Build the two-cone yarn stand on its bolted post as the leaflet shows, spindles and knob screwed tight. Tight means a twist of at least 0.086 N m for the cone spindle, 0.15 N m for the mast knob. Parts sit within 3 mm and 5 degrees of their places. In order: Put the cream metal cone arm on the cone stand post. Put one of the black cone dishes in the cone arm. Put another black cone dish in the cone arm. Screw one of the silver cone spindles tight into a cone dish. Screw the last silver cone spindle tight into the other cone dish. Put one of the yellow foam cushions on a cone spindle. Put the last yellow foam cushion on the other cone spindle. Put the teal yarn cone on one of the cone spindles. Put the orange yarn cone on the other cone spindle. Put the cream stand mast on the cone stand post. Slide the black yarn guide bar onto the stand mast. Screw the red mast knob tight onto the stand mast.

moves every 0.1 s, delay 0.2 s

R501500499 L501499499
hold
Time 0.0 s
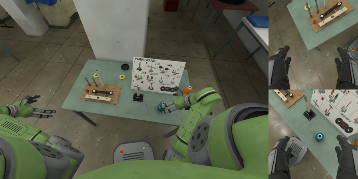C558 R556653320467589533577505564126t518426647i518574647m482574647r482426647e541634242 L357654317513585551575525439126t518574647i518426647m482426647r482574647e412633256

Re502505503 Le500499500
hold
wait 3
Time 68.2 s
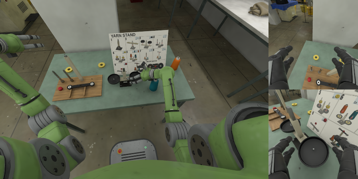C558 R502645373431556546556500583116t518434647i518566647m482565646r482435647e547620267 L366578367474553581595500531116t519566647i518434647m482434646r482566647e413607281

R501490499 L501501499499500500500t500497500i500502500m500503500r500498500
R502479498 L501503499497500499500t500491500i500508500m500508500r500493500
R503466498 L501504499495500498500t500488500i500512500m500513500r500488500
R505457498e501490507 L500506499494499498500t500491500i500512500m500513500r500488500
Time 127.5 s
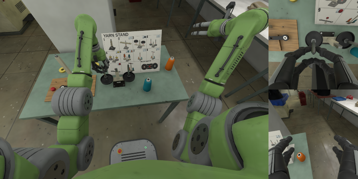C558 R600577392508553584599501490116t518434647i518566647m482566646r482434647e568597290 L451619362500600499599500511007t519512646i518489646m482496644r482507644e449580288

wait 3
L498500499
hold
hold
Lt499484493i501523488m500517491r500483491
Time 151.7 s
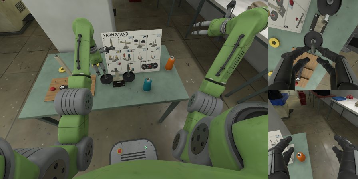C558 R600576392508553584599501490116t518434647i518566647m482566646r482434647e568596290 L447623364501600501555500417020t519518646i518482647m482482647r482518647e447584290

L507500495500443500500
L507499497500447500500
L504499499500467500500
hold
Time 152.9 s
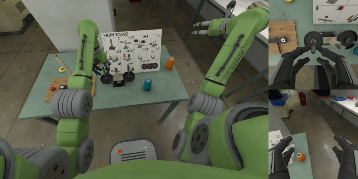C558 R600577392508553584599501490116t518434647i518566647m482566646r482434647e568596290 L451623362500600501600500506020t519518646i518482647m482482647r482518647e449580286

Lt500496501i500506500m500505500r500494500
L500500499t500496501m500504500
Lt500499499i500503498m500502499r500498499
Lt500493496i500514494m500511495r500489495
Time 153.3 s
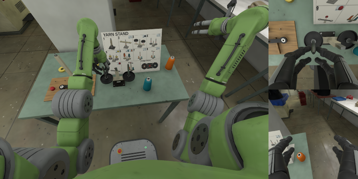C558 R600576392508553584599501490116t518434647i518566647m482566646r482434647e568595290 L451622362500600501600500506010t518513647i518487648m482488647r482512647e449580286

Lt500487493i500523488m500519490r500481490
Lt500485493i500523488m500518490r500481490
Li500523488m500517491
Lt500485493i500523488m500517491r500483491
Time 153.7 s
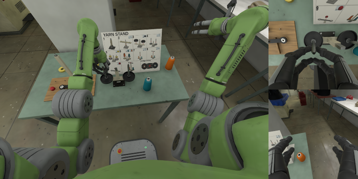C558 R600576392508553584599501490116t518434647i518566647m482566646r482434647e568595290 L451622362500600501600500506007t518512646i518490646m482494644r482505644e449580286

Lt500484493i500524488
Lr500482490
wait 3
L499499499500504499500t500485493i500523488r500483491
L496499499500524499500
L492499500500546500500
L491500502500556500500
L492500504500558500500t500486493i500522489m500516492r500484491
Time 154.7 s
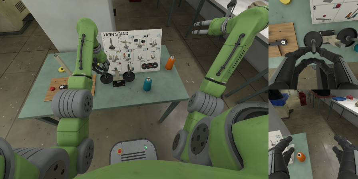C558 R600576392508553584599501490116t518434647i518566647m482566646r482434647e568595290 L450622362500600501598500482007t518512646i518489646m482494644r482505644e449582287

L493499505501558500500
L494499506501558500500
L496499507500558500500e498501510
L498499507500558500500e499496510
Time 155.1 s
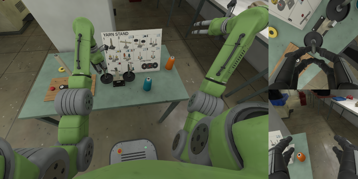C558 R600576392508553584599501490116t518434647i518566647m482566646r482434647e568595289 L448622364501600501559500419007t518512646i518489646m482494644r482505644e448585290

L500499507500557500500t500485493i500523488m500517491r500483491e500497509
L502499507501557500500e501498509
L504499507501558500500e502499509
L505499505500558500500e502498508
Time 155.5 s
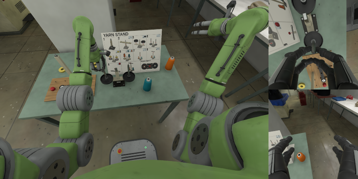C558 R600576392508553584599501490116t518434647i518566647m482566646r482434647e568596289 L447623367501600499476500403007t518512646i518489646m482494644r482505644e447585294

L506499504500558500500e503498507
Re500499501 L507499503500558500500e504501506
L508499500500558500500e504501504
L508498498500558499500e504499500
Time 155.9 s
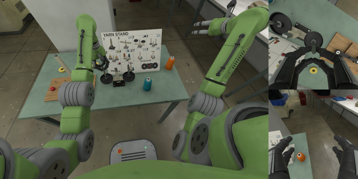C558 R600576392508553584599501490116t518434647i518566647m482566646r482434647e568595289 L450623370500600499406500466007t518512646i518489646m482494644r482505644e449584298

L508498496500558499500e504500499
L507498495501558500500e504501497
L506498494501558500500e504501495
L504498492500558500500e503501494
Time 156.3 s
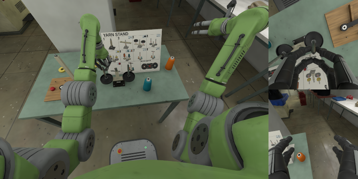C558 R600576392508553584599501490116t518434647i518566647m482566646r482434647e567595289 L453623370500600498408501540007t518512646i518489646m482494644r482505644e450584297

L502498490500558500500e502502494
L501499490500558500500e501502493
L499498490500558500500e500501493
L497498489500558500500e499502493
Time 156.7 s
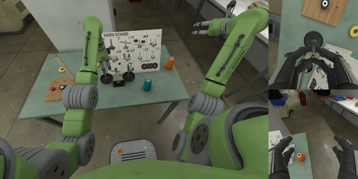C558 R599576392508553584599501490116t518434647i518566647m482566646r482434647e567595289 L456623367499600500472500596007t518512646i518489646m482494644r482505644e451585294

L495499490500558500500e498503493
L494499492500554500500
L495499495500534500500
L497499497500512500500
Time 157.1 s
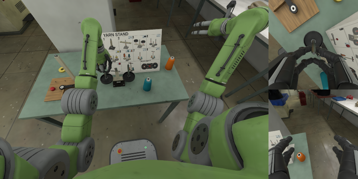C558 R599576392508553584599501490116t518434647i518566647m482566646r482434647e567595289 L455623363500600501564500577007t518512646i518490646m482494644r482505644e451587290

hold
hold
Lt500488495i500517493m500513494r500487494
L499499499500499500500t500496498i500506498m500504498r500496498
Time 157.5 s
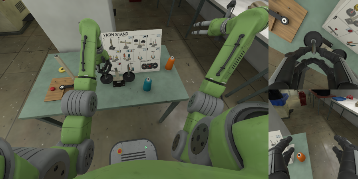C558 R600576392508553584599501490116t518434647i518566647m482566646r482434647e567595289 L454623363500600501578500563007t518512646i518490646m482494644r482505644e450588290

Lt500501500i500499500m500499500r500501500
L500499499500497500500t500501500m500499500r500501500
L501499500500490500500t500501500i500498500m500499500r500501500
L502499501500479500500t500502500m500498500r500502500
L502499503500464500500t500504500i500497500m500497500r500503500
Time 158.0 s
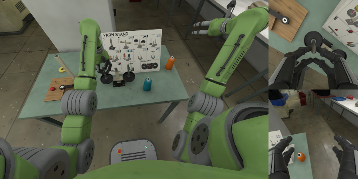C558 R600576392508553584599501490116t518434647i518566647m482566646r482434647e568595289 L454623363500600500577500564011t518514646i518488647m482493644r482507645e451587290

L503499506500451500500i500497500m500496500r500504500
L502499507500445500500t500501500i500496500m500494501r500507501e502492507
L500499507500444500500m500494502r500507502e501497508
L498500507500444500500m500495502e500498509
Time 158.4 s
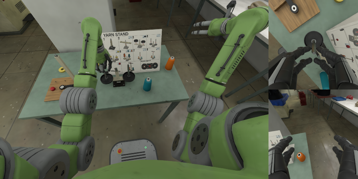C558 R600576392508553584599501490116t518434647i518566647m482566646r482434647e567595289 L455623365499600500535501594017t518518646i518485647m482490644r482510645e451583291

L496499507500443501500m500496501r500503501e499499509
L495499506500444501500t500501500r500502500e498500508
L494499505501444500500e497499507
L492499504501444500500r500501500e496499505
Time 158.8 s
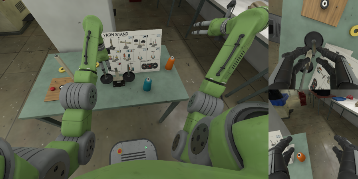C558 R600576392508553584599501490116t518434647i518566647m482566646r482434647e567595289 L455623368499600499453501588019t518517646i518482647m482484646r482516646e451582295

L491499502500443500500e496499504
L491499500500443500500e495499502
L491500499500444500500e495501500
L490500497500444500500e495502499
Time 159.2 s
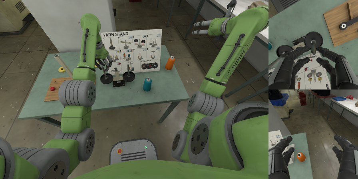C558 R600576392508553584599501490116t518434647i518566647m482566646r482434647e568595289 L452622371500600499403500523020t518518646i518482647m482482646r482517646e450581297

L491500495500444500500e496502497
L493499493500444500500e497502495
L494499492500444500500e497503494
L495499491500444500500e498503493
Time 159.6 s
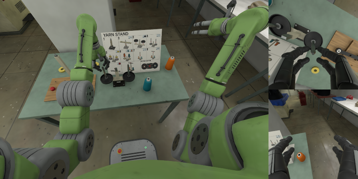C558 R600576392508553584599501490116t518434647i518566647m482566646r482434647e568595289 L449623370501600499418500443020t518518646i518482647m482482646r482517646e448582296

L497499490500443500500e499503492
L499499490500443500500e500503492
L501500490500444500500e501503493
Re500499501 L503500491500444499500e501505495
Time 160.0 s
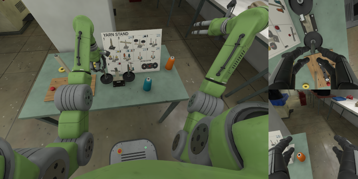C558 R600576392508553584599501490116t518434647i518566647m482566646r482434647e568595289 L447622366501600500500500400020t518518646i518482647m482482646r482517646e447583292

L504500492500444499500e502504495
L506499493500443500500
L507499494499443500500
L507499495499444500500
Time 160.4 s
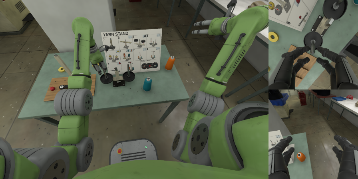C558 R600576392508553584599501490116t518434647i518566647m482566646r482434647e568595289 L448622363501600501574500433020t518518646i518482647m482482646r482517646e448583288

L507499498500448500500
L505499499500467500500
L501500499
hold
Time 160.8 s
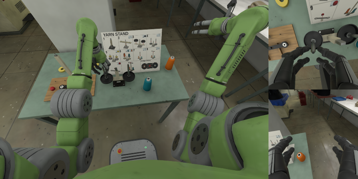C558 R600576392508553584599501490116t518434647i518566647m482566646r482434647e567595289 L451622362500600501600500499020t518518646i518482647m482482646r482517646e449579287

hold
Lt501498500i500504499m500502500r500498500
Lt501495500i500506499m500504500r500496500
Li500505500m500504500r500496500e499505501
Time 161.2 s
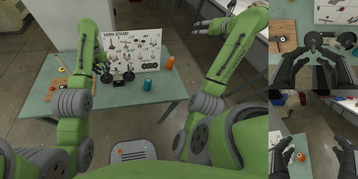C558 R600576392508553584599501490116t518434647i518566647m482566646r482434647e568595289 L452622362500600501600500510020t518518646i518482647m482482646r482517646e449580287

Lt500495500i500504500m500504500r500496500
Lt500495500i500499500m500504500r500496500
L499499499t499500500i500499500m500504500r500496500
Lt500501500m500505500r500496500
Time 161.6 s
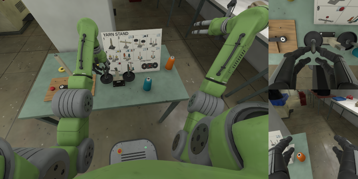C558 R600576392508553584599501490116t518434647i518566647m482566646r482434647e567595289 L452622362500600501600500509010t519513647i518487647m482487646r482513646e449580287

Lm500505500r500496500
Lm500505500r500495500
Lm500505500r500495500
Lt500494498i500508497m500506497r500494497
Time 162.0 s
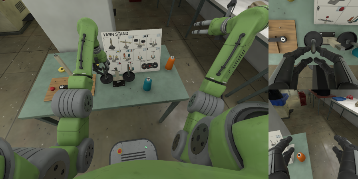C558 R600576392508553584599501490116t518434647i518566647m482566646r482434647e567595289 L451622362500600501600500509012t519514647i518485647m482492647r482508646e449580287

Lt500485494i500521491m500518490r500482490
Lt500478488i500530483m500528481r500472481
Lt500477487i500531482m500530480r500471480
Li500531482r500470481
Lr500471481
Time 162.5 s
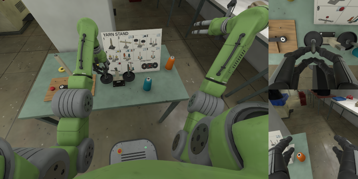C558 R600576392508553584599501490116t518434647i518566647m482566646r482434647e567595289 L452622362500600501600500509006t519511646i518489646m482495645r482505645e449580287

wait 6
Re500499501 L498499499501503500500e499505502
L496499498501521500500
L493499499500541500500
L491499501500551500500t500480490i500528485m500527484r500474484
L491499502500552500500t500478488i500531482m500530481r500471481
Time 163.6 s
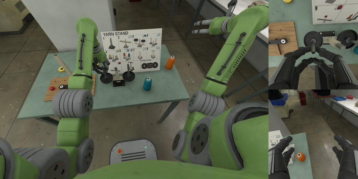C558 R600575392508553584599501490116t518434647i518566647m482566646r482434647e567594289 L451621362500600501599500487006t519511646i518489646m482495645r482505645e449582287

L493499503500552500500
L494499504500552500500
L495500505500552499500t499478488
L496500506500552499500e498499509
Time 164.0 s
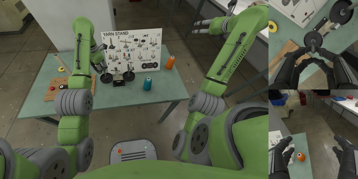C558 R600575392508553584599501490116t518434647i518566647m482566646r482434647e567594289 L448621363500600501569500427006t519511646i518489646m482495645r482505645e448584290

L498499507501552500500e499496508
L500499507501552500500e500497509
L502499506501552500500e501498509
L504499506500553500500e502498508
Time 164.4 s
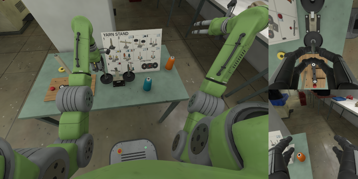C558 R600576392508553584599501490116t518434647i518566647m482566646r482434647e567594289 L446622366501600500497500400006t518511646i518489646m482495645r482505645e447585293

L505499505500553500500e502498507
L505499503501552500500e503499506
L506499502501552500500e504500505
L507499501500550500500e503500504
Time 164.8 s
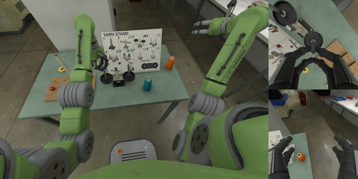C558 R600576392508553584599501490116t518434647i518566647m482566646r482434647e567594289 L448622369501600499427500432006t518511646i518489646m482495645r482505645e448584296

L505499500500539500500e502500503
L503499499500527500500t500483492i500524488m500522487r500478488e502500502
L502499498500517500500t500490496i500515494m500513494r500487494
L501499498500510500500t500488495i500518492m500516492r500484492
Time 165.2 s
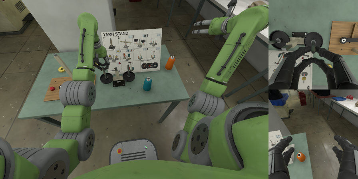C558 R600575392508553584599501490116t518434647i518566647m482566646r482434647e567594289 L451622370500600499400500495006t519511646i518489646m482495645r482505645e449583298

L500499499500505500500t499485493i500521490m500520489r500480489
L499499499t499482491i500525487m500523486r500477486
L498499499500494500500t499480490i500528485m500526484r500474484
L497499498500488499500t499478489i500530483m500529482r500472482
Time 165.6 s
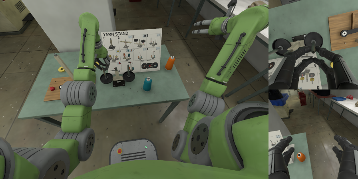C558 R600575392508553584599501490116t518434647i518566647m482566646r482434647e567594289 L452622370500600499401500513007t520511646i518489646m482495646r482505646e450584298

L497499498500491499500t499477488i500532482m500530481r500471481
Lt499478488i500532481
hold
hold
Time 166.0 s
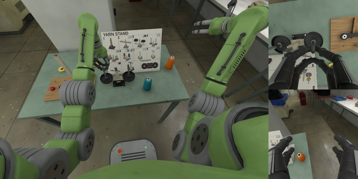C558 R600575392508553584599501490116t518434647i518566647m482566646r482434647e567594289 L451622370501600499400501502006t519510646i518489646m482495645r482505645e449583297

R490502496t500506500i500494500m500494500r500505500 L500499499501500500500t500488495i500517492m500516492r500484492
R479506494500499499500t500512500i500489500m500488500r500511500 Lt501500500i500501500m500501500r500499500
R467510491499498497500t500511500i500488500m500487500r500511500 L499499498t500501500i500499500m500499500r500501500
R457514489499496494500t500508500i500488500m500487500r500511500 L499500498500501500500t500501500i500499500m500499500r500501500
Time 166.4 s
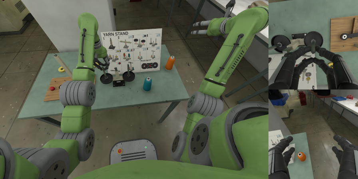C558 R597576391508553584599501490109t518438647i518562647m482562646r482437647e566595288 L451622370501600499400501501007t519511646i518488646m482495646r482505646e449583297

R448518487498493489500t500504500i500488500m500487500r500511500 L500502499504502501500t499501499i500498499m500499499r500501499
R443521486496489483500t500504500i500488500m500487500r500511500 L500505499508503501500t500502499i500498499m500498499r500502499
R442522486495484478500t500506500i500488500m500487500r500512500 L500506497512505500500t499509500i500491500m500488500r500511500
R443522486495480474500t500508500i500488500m500488500r500512500 L500505496515507499500t499513500i500488501m500483501r500516501
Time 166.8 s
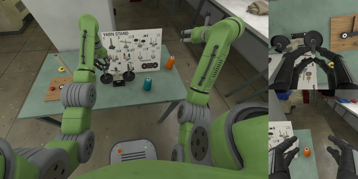C558 R578583387509554584599488498083t518448647i518547647m482546646r482452647e557602282 L451622371500600503400500503012t519513646i518486646m482493646r482508646e449585296

R448522487494477471500t500509500i500488500m500488500r500512500 L500505496516507499500t499509500i500491501r500514501
R453521488494474469500t500509500i500488500m500489500r500512500 L500505496516507498500i500496500
R459520490494471468500t500510500i500495500m500495500r500511500 L501506496516508497500i500499500
R462519491495470468500t500512500i500495500m500496500r500505500 L501506496516509497500
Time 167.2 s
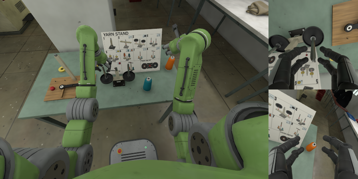C558 R552594382506558581577446533056t518459647i518531647m482529646r482467647e547610274 L452625370504596528401500514034t518525646i518475647m482477647r482523646e449603286

R465518491496469469500t500512500i500496500r500504500 L500506496515509497500m500499500r500501500e496522472
R468517492496467469500t500503499i500493498m500493499r500507498 L499507496515509497500
R470516493497465469500t500509497i500482495m500483495r500518495 L500508496515509496500
R472516493498463470500t500502500i500499500m500499500r500502500 L500510496514509495500
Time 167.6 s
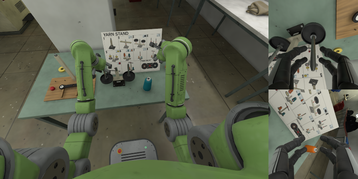C558 R538602378499562578530426560038t518472647i518526647m482526646r482474647e544613272 L452628370512588546403500526034t518525646i518475646m482475647r482525646e447612277

R474515494500462472500t500508499i500493499m500494499r500506499 L500514497511509496500
R476515495501461472500t500499502i500509503m500509503r500491503 L499518498507509497500
R477514495503460473500 L500520499504506499500
R478514495504459475500t500497501r500493501 L500520499501503500500
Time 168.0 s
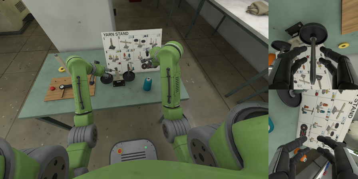C558 R524610376485568572453431555024t518478646i518518645m482518645r482482645e543616272 L452634369526577558409500540034t518525646i518475646m482475647r482525646e445623266

R480514495506458476500i500503500m500503500r500497500 L500517499
R481514496507457478500 L500511499
R482514497508456479500 L501506499
R483513497509455481500 L501501499
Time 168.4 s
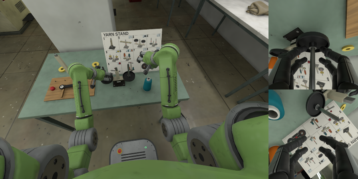C558 R515616374470571564414452514034t518475647i518525647m482525647r482476647e543618273 L452641369527577558410499543034t518525646i518475646m482475647r482525646e445626264

R483513497510454484500
R483514498510454486500 L500499499
R484515498511453488500
R484515498510453491500
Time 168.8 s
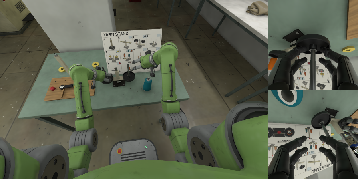C558 R507622373452574547417479448034t518475647i518525647m482525646r482475647e543619279 L452642369527577558410499543034t518525646i518475646m482475647r482525646e445626263

R484515499509452494500
R484516499507452496500
R484517499504453499500
R484517499502455500500
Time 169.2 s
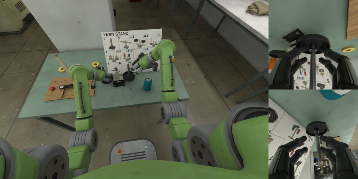C558 R499629372438576517471497404034t518475647i518525647m482525646r482475647e544616290 L452642369527577558410499543034t518525646i518475646m482475647r482525646e445626263

R486515499501460500500
R488513498501466500500
R490511497500473500500
R493509497500479499500
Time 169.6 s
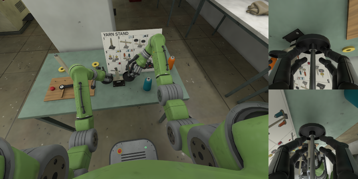C558 R493637371440576477535500406034t518475647i518525647m482525646r482475647e540605308 L452642369527577558410499543034t518525646i518475646m482475647r482525646e445626263

R495506497501485500500
R497504497501490500500
R498502497501493499500
R499501498501495499500
